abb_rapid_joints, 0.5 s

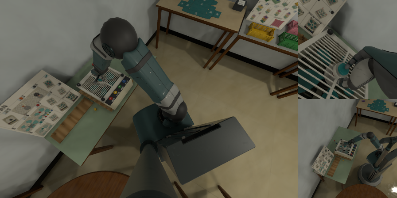R joints -34 37 108 -2 0, 534 343 901, 0 0 -100, 82 57 1, 19, tips 15 23 124, 15 70 125, 6 44 74. Torso joints 647. Base. Camera -8 152 1573, 34 -13 -93, -37 -93 0
MoveAbsJ [-34.4,37.5,107.5,-2.3,-0.1], vmax, fine, tool0;
g_MoveTo 18.6;
Set_thumb [15.3,23.3,124.2];
Set_index [15.2,70.0,125.4];
Set_middle [6.2,43.7,73.9];
Set_torso [647.5];
Set_base [0.0,0.0,0.0];

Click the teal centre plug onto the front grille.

MoveAbsJ [-34.4,39.9,106.9,-4.0,-0.1], vmax, fine, tool0;
g_MoveTo 18.2;
Set_thumb [15.4,23.9,124.8];
Set_index [15.2,70.3,125.0];
Set_middle [6.2,43.8,74.2];
